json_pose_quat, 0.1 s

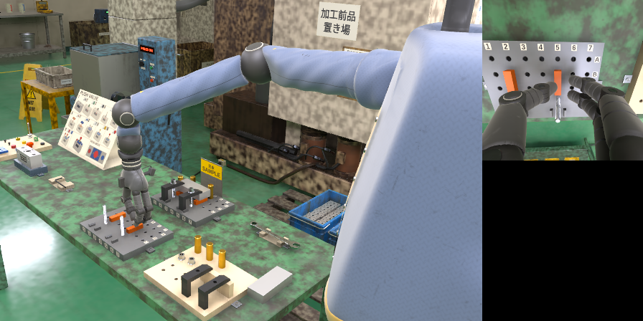R 907 -304 57, -5 1 -100, -93 36 5, 19, tips 0 -21 176, 15 20 178, -15 20 178. Base. Camera 48 773 825, 38 -84 -38, -90 -43 4
{"arm": {"position": [0.907, -0.304, 0.057], "rotation": [0.016, 0.565, -0.825, -0.019], "gripper": 0.019, "thumb": [0.000, -0.021, 0.176], "index": [0.015, 0.020, 0.178], "middle": [-0.015, 0.020, 0.178]}, "base": [0.000, 0.000, 0.000]}

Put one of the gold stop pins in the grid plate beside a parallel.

{"arm": {"position": [0.876, -0.304, 0.071], "rotation": [0.014, 0.506, -0.862, -0.016], "gripper": 0.026, "thumb": [0.000, -0.025, 0.177], "index": [0.015, 0.023, 0.178], "middle": [-0.015, 0.023, 0.178]}}
